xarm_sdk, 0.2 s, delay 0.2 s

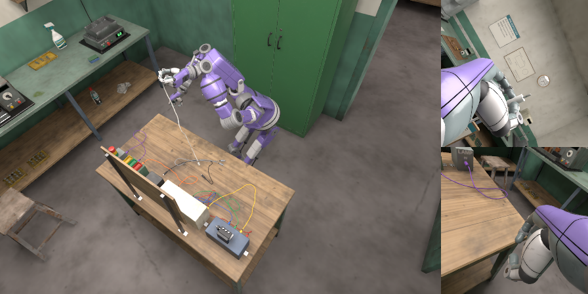R 422 -351 944, 10 22 -97, 91 -42 0, 11, tips 17 28 106, 17 65 108, 7 44 74, -10 40 66. L 544 135 1650, 85 -50 17, -51 -86 0, 0, tips 18 -36 105, 19 -56 107, 6 -45 63, -10 -43 56. Base. Camera 680 1153 2427, -21 -55 -81, -89 45 -8
right.set_servo_cartesian([422.2, -351.0, 944.1, -179.8, -13.6, 65.0])
right.set_gripper_position(99)
right.move_thumb(17.0, 28.5, 106.3)
right.move_index(17.4, 65.5, 107.6)
right.move_middle(6.6, 43.7, 73.6)
right.move_ring(-10.0, 40.0, 65.7)
left.set_servo_cartesian([543.9, 134.7, 1649.9, 0.1, -80.2, 149.4])
left.set_gripper_position(0)
left.move_thumb(17.7, -35.8, 105.4)
left.move_index(18.7, -55.5, 107.5)
left.move_middle(6.4, -44.6, 62.7)
left.move_ring(-9.9, -42.5, 55.7)
base.move(0.0, 0.0, 0.0)

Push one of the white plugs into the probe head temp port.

right.set_servo_cartesian([422.2, -351.1, 944.6, -179.8, -13.7, 65.1])
right.set_gripper_position(97)
right.move_thumb(17.0, 28.6, 106.2)
right.move_index(17.3, 65.7, 107.5)
right.move_middle(6.6, 43.8, 73.8)
right.move_ring(-10.2, 40.1, 65.4)
left.set_servo_cartesian([543.2, 135.0, 1710.2, -0.2, -69.9, 150.1])
left.move_thumb(20.8, -53.8, 94.1)
left.move_index(22.7, -37.5, 93.5)
left.move_ring(-9.9, -43.5, 55.7)
base.move(0.1, 0.3, 0.0)
